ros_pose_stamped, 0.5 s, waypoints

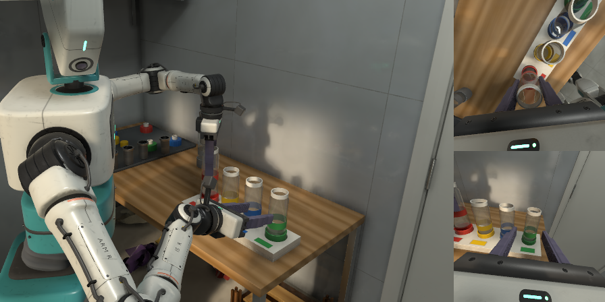R 488 -64 979, 79 53 -31, 56 -83 0, 68. L 418 203 988, 0 0 -100, -31 -95 0, 51. Camera 187 -981 1547, 21 90 -38, 98 -22 4
right_pose: {position: {x: 0.4880, y: -0.0643, z: 0.9792}, orientation: {x: -0.773, y: -0.237, z: -0.564, w: 0.171}}
right_gripper: {position: 0.0679}
left_pose: {position: {x: 0.4181, y: 0.2029, z: 0.9884}, orientation: {x: -0.988, y: 0.155, z: 0.001, w: 0.000}}
left_gripper: {position: 0.0514}

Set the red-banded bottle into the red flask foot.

right_pose: {position: {x: 0.4880, y: -0.0643, z: 0.9796}, orientation: {x: -0.773, y: -0.237, z: -0.564, w: 0.171}}
left_pose: {position: {x: 0.4176, y: 0.2026, z: 0.9575}, orientation: {x: -0.988, y: 0.155, z: 0.000, w: 0.000}}
left_gripper: {position: 0.0394}
